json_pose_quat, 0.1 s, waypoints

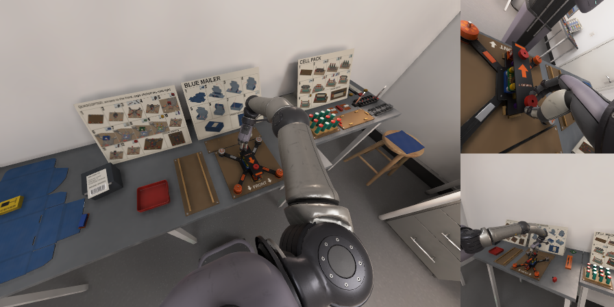R 510 -264 75, 1 0 -100, -70 72 -1, 18, tips 11 22 104, 20 53 106, 5 52 105, -8 35 47. Base. Head -22 55. Camera 118 -28 665, 53 -21 -82, -38 -93 0
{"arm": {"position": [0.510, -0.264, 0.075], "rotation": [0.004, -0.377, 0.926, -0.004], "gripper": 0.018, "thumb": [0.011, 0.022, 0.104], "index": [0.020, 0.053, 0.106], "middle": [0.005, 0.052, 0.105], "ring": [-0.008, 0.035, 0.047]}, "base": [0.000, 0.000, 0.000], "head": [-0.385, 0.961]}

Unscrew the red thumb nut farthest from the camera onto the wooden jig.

{"arm": {"position": [0.509, -0.263, 0.075], "rotation": [0.000, -0.590, 0.807, 0.000], "gripper": 0.003, "thumb": [0.013, 0.036, 0.101], "index": [0.019, 0.044, 0.103], "middle": [0.005, 0.047, 0.103], "ring": [-0.008, 0.034, 0.048]}, "base": [0.000, 0.001, -0.001], "head": [-0.381, 0.961]}
